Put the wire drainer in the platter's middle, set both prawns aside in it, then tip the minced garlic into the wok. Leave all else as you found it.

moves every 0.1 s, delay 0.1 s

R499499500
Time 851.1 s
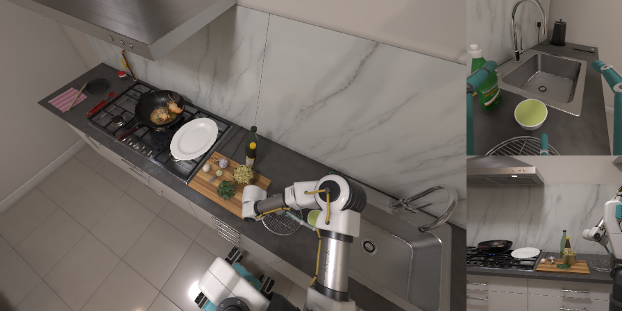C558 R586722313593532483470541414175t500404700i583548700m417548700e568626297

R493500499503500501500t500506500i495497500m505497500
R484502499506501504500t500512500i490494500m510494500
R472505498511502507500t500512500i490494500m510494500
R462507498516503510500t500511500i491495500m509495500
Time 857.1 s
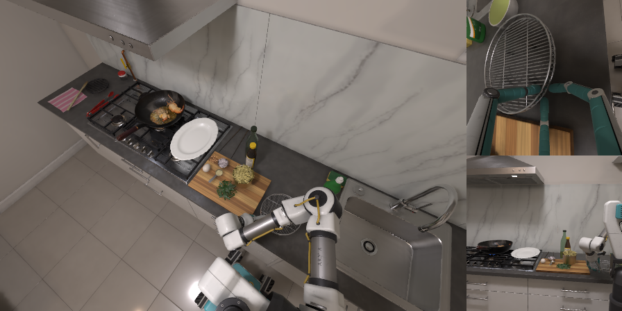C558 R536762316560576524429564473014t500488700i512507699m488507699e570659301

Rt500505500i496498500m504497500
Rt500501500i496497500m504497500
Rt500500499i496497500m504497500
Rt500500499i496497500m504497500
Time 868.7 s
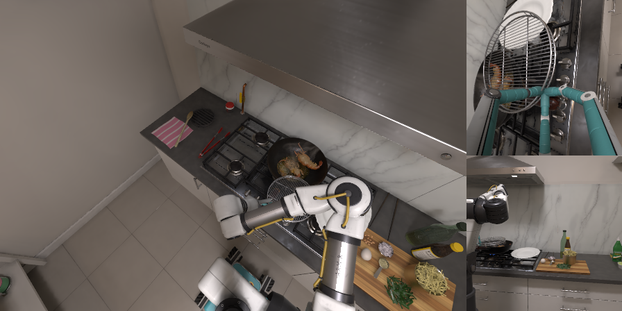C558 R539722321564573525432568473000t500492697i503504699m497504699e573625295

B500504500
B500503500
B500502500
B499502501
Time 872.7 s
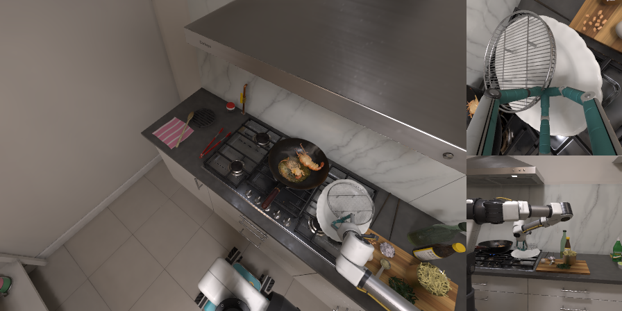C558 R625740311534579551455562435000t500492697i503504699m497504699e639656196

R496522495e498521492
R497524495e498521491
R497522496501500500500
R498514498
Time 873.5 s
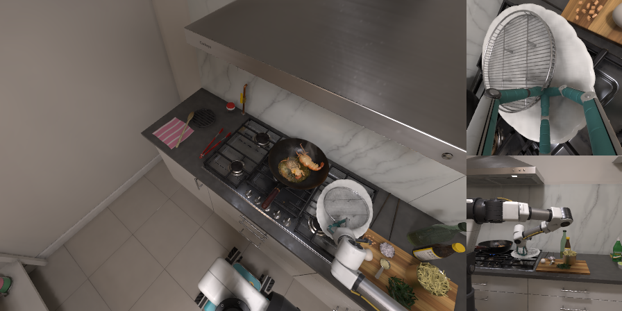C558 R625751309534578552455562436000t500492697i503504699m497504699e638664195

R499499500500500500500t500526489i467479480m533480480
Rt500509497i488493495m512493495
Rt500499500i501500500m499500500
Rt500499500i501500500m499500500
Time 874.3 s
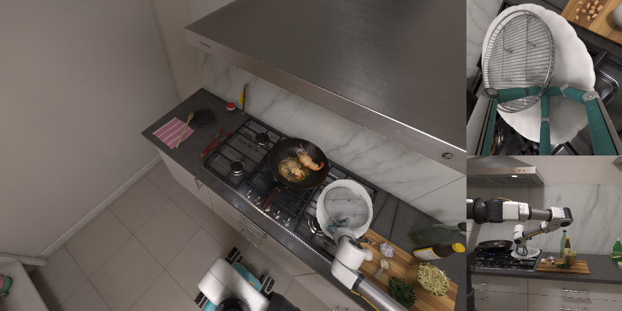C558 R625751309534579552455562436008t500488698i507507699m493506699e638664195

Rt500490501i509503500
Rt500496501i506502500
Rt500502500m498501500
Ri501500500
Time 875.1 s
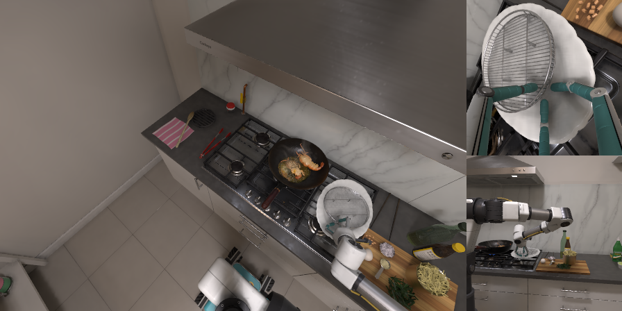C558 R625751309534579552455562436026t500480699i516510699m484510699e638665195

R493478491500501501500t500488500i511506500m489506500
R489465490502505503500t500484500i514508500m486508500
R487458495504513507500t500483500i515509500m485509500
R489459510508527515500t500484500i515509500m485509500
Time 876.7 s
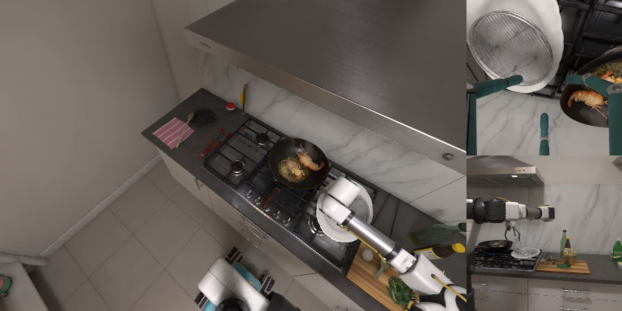C558 R616721345536587534462480590083t500452699i542524699m458524699e634662241

R487497543517557520500
R488497543517557520500
R488497543517557520500
R489498543517557520500e471514544
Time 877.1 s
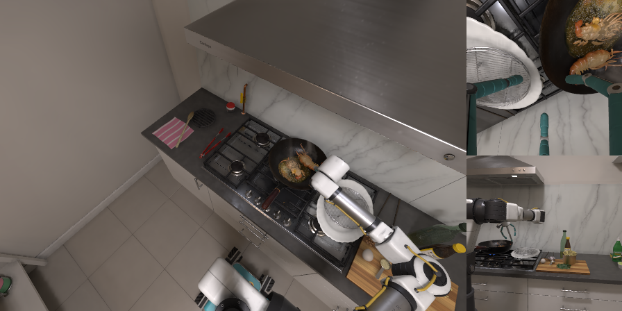C558 R613720359536590527532462587083t500452699i542524699m458524699e626667258

R489498543517557520500e469513542
R489497543517557520500e468511539
R489498543517556520500e466511539
R489505544516554518500e464511536
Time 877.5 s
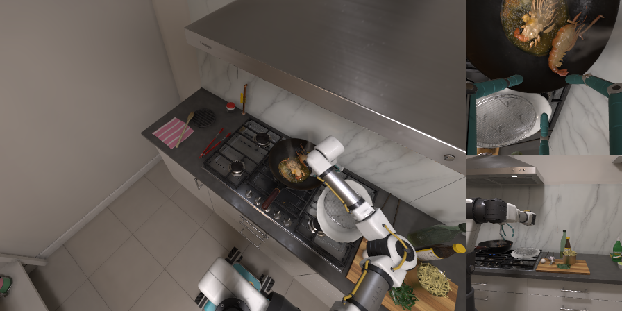C558 R609721373530593521585464538083t500452699i542524699m458524699e615672272

R489513544514551516500e461510536
R488524543511543513500
R488531540509535509500
R490531533506526506500
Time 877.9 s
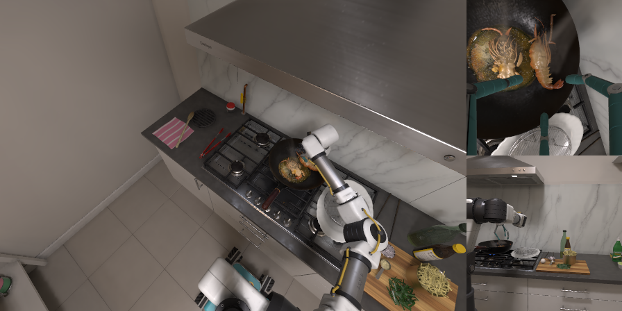C558 R606728388524595519596479483083t500452699i542524699m458524699e601675284

R492527525505518504500
R495517515503510502500
hold
hold
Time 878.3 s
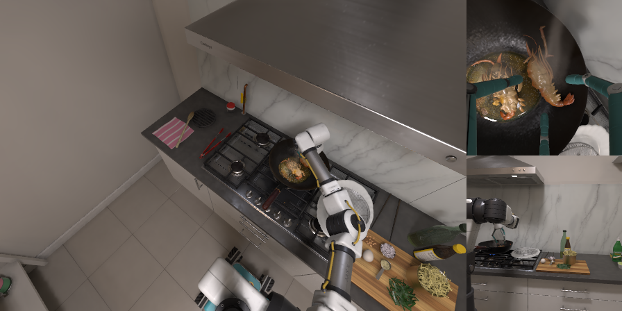C558 R604735394524595519593483467083t500452699i542524699m458524699e593677289

hold
hold
R499507501
R501516502
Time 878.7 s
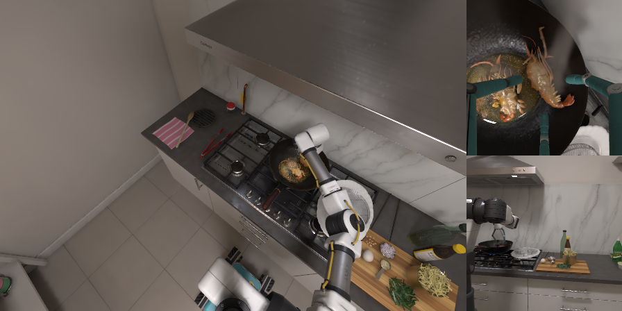C558 R604736394524595519593483467083t500452699i542524699m458524699e593677289

R502528502
R503534503
R502534503501500500500
R502528503
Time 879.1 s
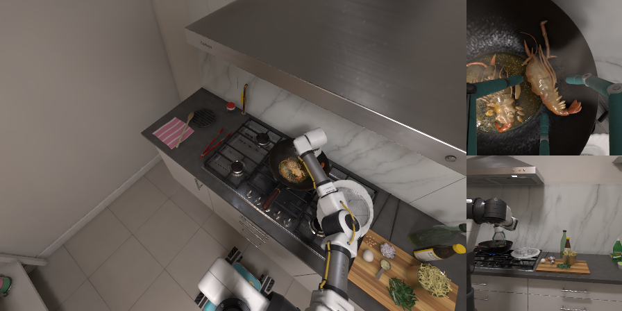C558 R606746396524595519593483467083t500452699i542524699m458524699e590681289

R501521501
R500514500
hold
hold
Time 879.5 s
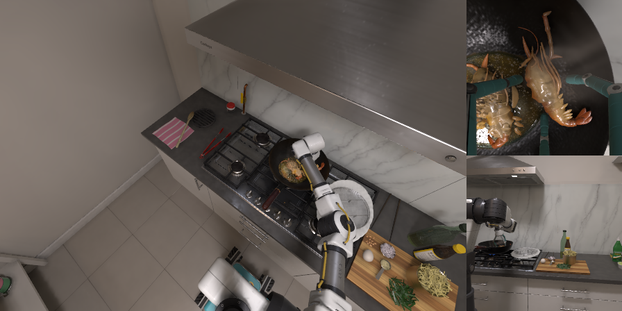C558 R606752396524595520593484467083t500452699i542524699m458524699e588684289

hold
R499499500
hold
hold
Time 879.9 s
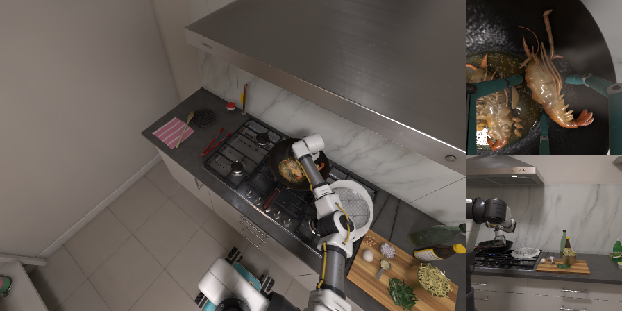C558 R607753396524595520593484467083t500452699i542524699m458524699e588684289

hold
Rt500505500i496497500m504497500
hold
Rt500505500i496497500m504497500
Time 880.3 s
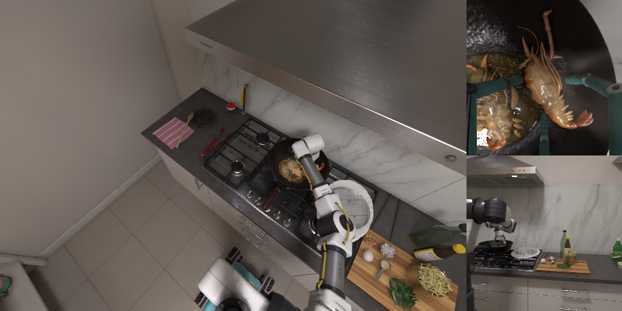C558 R607753396524595520593484467077t500455699i539522699m461522700e588684290

Rt500505500i496498500m504498500
Rt500500501i496498500m501500500
Rt500498500i496498500m499501500
Rt500498500i496498500m499501500
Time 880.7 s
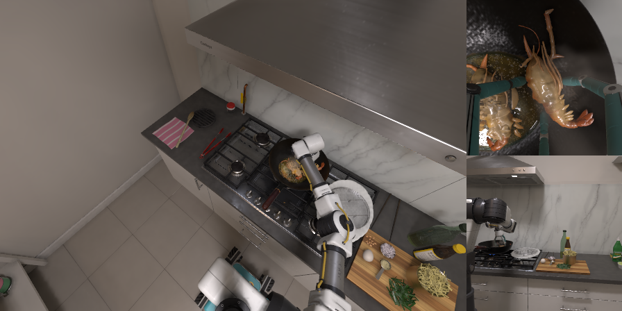C558 R607753396524595520593484467072t500456700i535520699m462522700e588684289

Rt500506499i496498499m506497499
Rt500511498i491495498m512493498
Rt500514498i486492497m516491497
Rt500511499i485490497m513494498
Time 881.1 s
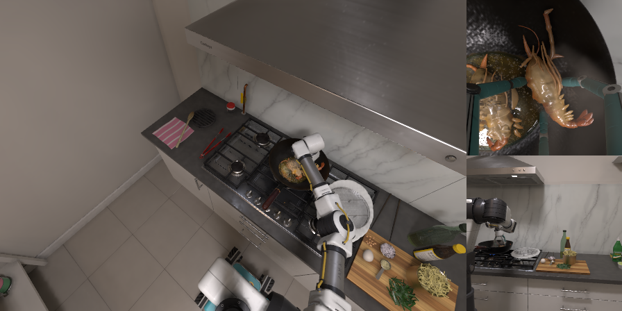C558 R607753396524595520593484467062t500461698i534521699m469515698e588684289

Rt500511499i482487496m510500499
Ri485487497m506503500
Rt500508499i487487497m507504500
R499500499i487487497m507504500
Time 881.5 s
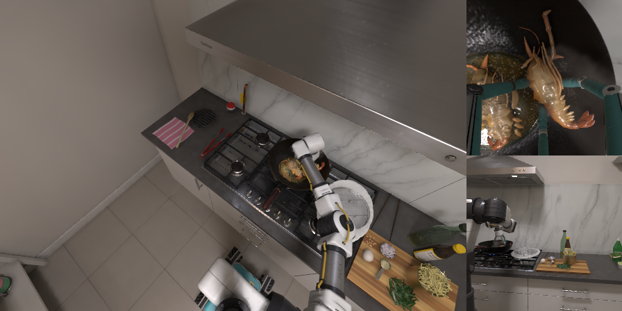C558 R607753396524595520593484467051t500468698i529516698m474516698e588684290

Rt500509499i483488496m511498499
Rt500510499m510497499
R498496499i483490497
R499491499i486491497m506500499e501493502
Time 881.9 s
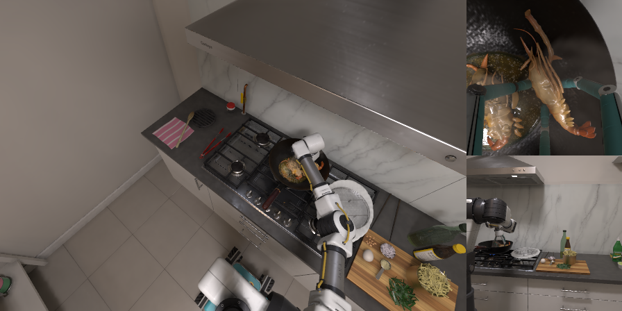C558 R607752396524595520593484467045t500470698i528516699m478513698e588684289

R498483498e504491502
R497475498t501505499i485489496e506487501
R496467497t501507499i479487494m510499498
R496463496t500508498i487494497m510493497
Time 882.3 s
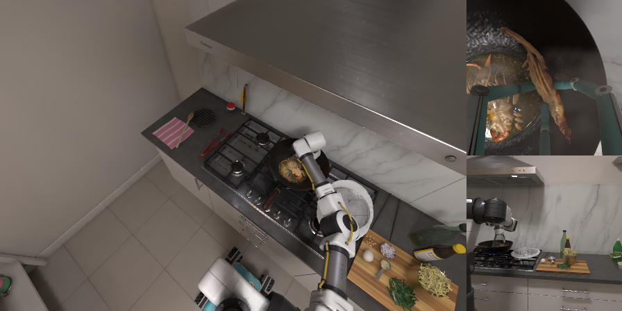C558 R606746396524595520593483467029t500477698i517508697m483513697e591681289

R495466496t500509499i491496499m508492498
R495472496t500507500i497500501m506493499
R496482498t500494503i506504504m494503504
R498491498t500497503i503502504m497502504
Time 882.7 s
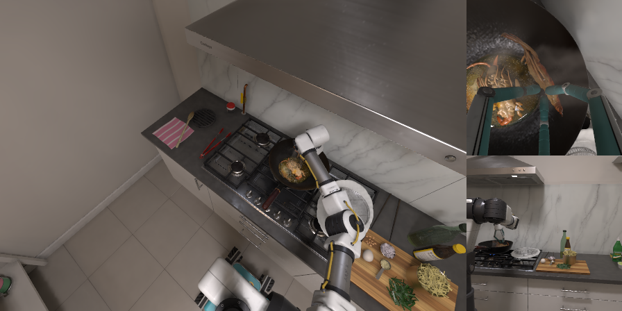C558 R605736395524595520593484467012t500485697i509505696m490506696e593677289

Rt500500502i501501503m498501503
Rm503498501
Rt500505500i496498500m504498500
Rt500505500i496497500m504497500
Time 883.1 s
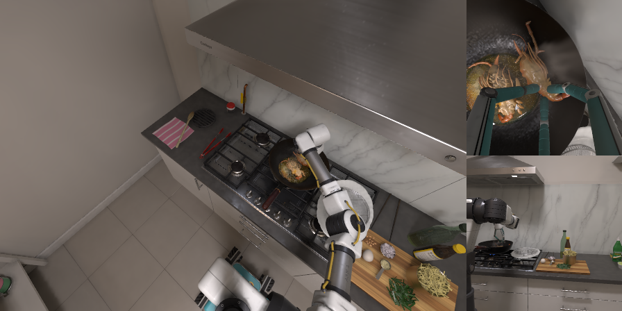C558 R605735394524595520593484467013t500485699i510506699m489506700e593677289

Rt500505500i496497500m504497500
Rt500505500i496497500m504498500
Rt500505500i496498500m505498500
Rt500496500i506504500m496503500
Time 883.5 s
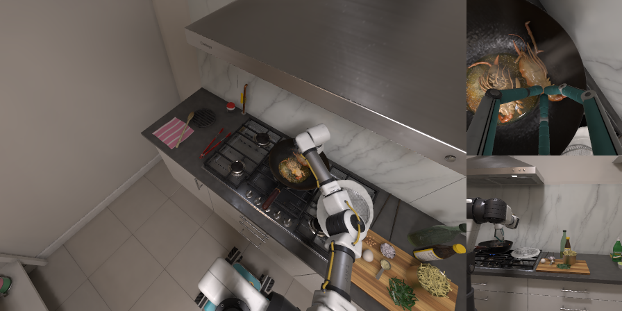C558 R605735394524595520593484467001t500492700i505502700m494504700e593677289

Rt500489500i511507500m490506500
Rt500484500i515509500m485508500
Rt500484500i516509500m485509500
Rt500484500i515509500m485509500
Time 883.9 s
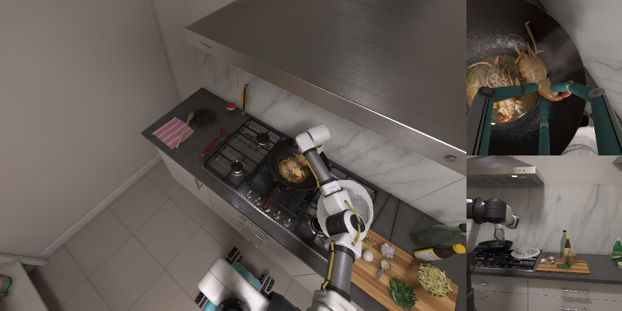C558 R605735394524595520593484467035t500475700i520512700m479512700e593677289

Rt500484500i515509500m485509500
Rt500483500i515509500m485509500
Rt500488500i511506500m489506500
hold
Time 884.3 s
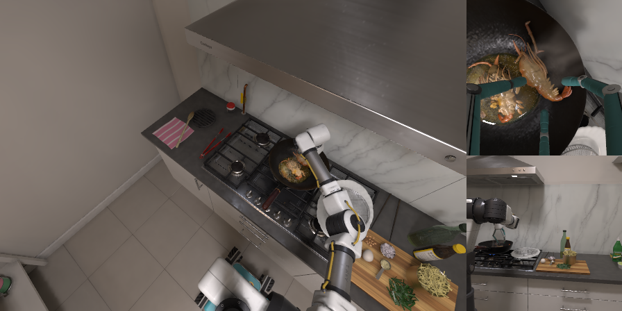C558 R605735394524595520593484467078t500454700i539523700m461523700e593677289

hold
R498501500500499500500
R497507501500497500500
R496515503500494499500
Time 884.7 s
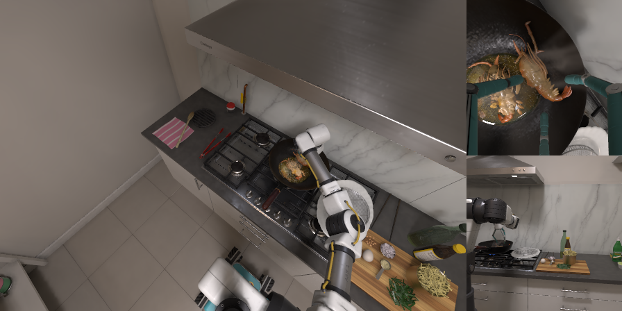C558 R605736395524595520593484468081t500453700i541523700m459524700e593678289

R495523505500491499500
R495528506500489499500
R496527505500491500500
R498524503501494500500
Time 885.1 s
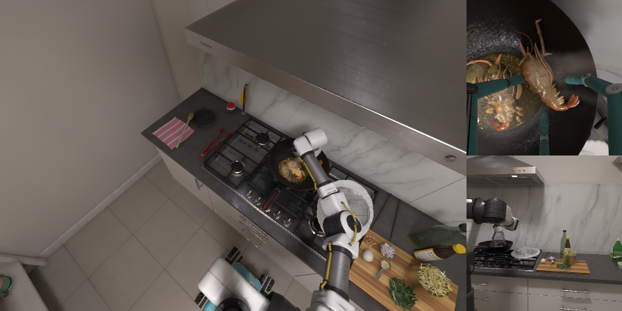C558 R604745397522595522596483478081t500453700i541523700m459524700e591681288

R498520502
R499517501
R499514500
R499511500
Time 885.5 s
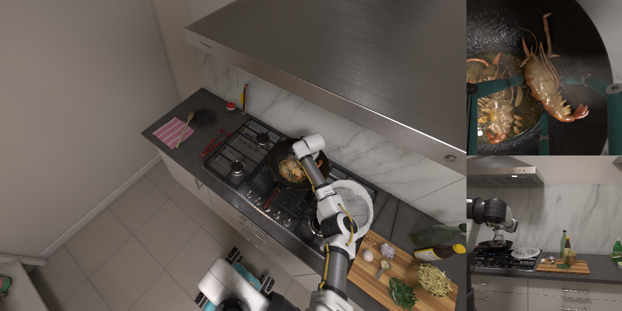C558 R604751397521595524597483480081t500453700i541523700m459524700e590685288

hold
hold
hold
Rt500501500i499499500m501499500
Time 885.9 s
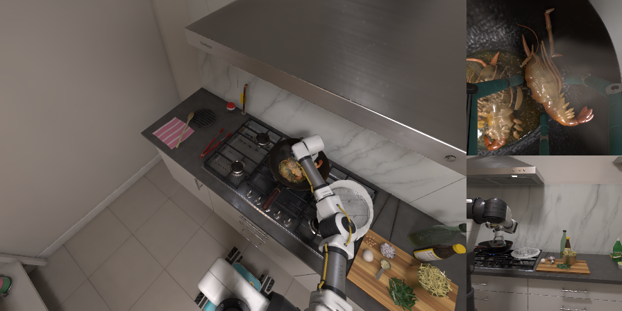C558 R604753398521595524597483480081t500453700i541523700m459524700e590685288

Rt500505500i496498500m504497500
hold
Rt500505500i495498500m505498500
Rt500505500i495497500m505498500
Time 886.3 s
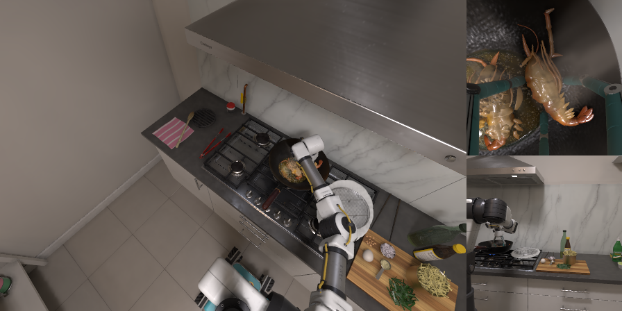C558 R604753398521595524597483480072t500457700i537521700m463521700e590685288

Rt500505500m505498500
Rt500500499i500499500m501500500
Rt500504499i494496499m505497499
Rt500509499i488493498m511494498
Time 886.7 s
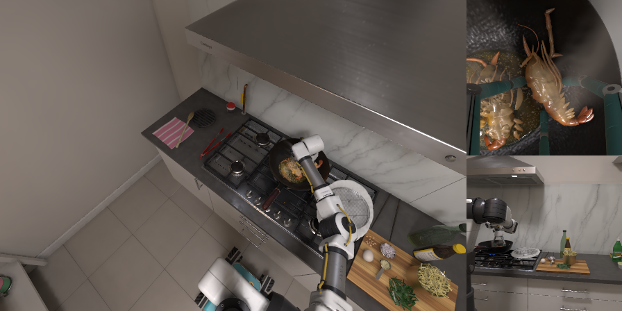C558 R604753398521595524597483480068t500459699i535520700m465520700e590685288

Rt500513498i484491497m515492497
hold
Rt500513498i482487496m510499499
Ri484486496m507503499
